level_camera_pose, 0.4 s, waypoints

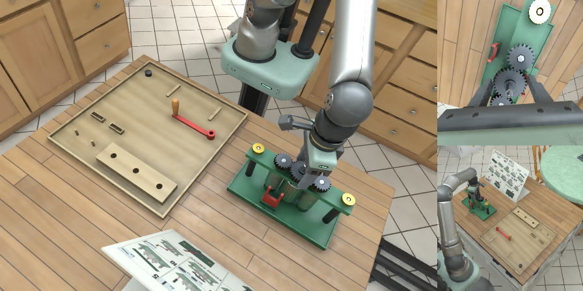R 258 565 350, -2 100 -1, 13 1 99, 66. Base. Camera 718, 8 81 58, 99 -10 0
R564641338498600499513501599066 B500500500

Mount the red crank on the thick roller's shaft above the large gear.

R562633340499600499514501599066
